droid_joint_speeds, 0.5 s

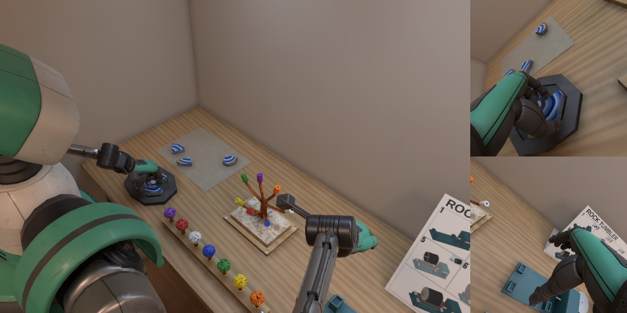R joints 36 111 -38 125 84 -43 31, 417 -397 1042, 0 0 -100, 100 0 0, 96, tips 15 -12 123, 21 106 124, 4 106 125, -13 107 122, -28 104 102. L joints -1 70 -32 130 18 -55 62, 368 248 815, -1 0 -100, -100 2 1, 25, tips 16 -18 124, 16 -72 125, 7 -45 62, -10 -43 55, -22 -42 50. Torso joints 298. Base. Camera -23 -545 1678, 53 53 -66, 70 -71 -1

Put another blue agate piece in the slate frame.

[0.00, 0.00, 0.00, 0.00, 0.00, 0.00, 0.00, 0.00, 0.000, 0.000, 0.000, 0.000, 0.000, 0.000, 0.000, 0.000, 0.000, 0.000, 0.000, 0.000, 0.000, 0.000, 0.000, 0.08, -0.04, -0.03, -0.04, 0.14, -0.07, -0.11, 0.90, 0.000, 0.000, 0.000, 0.000, 0.000, 0.000, 0.000, 0.000, 0.000, 0.000, 0.000, 0.000, 0.000, 0.000, 0.000, 0.000, 0.000, 0.000, 0.000]
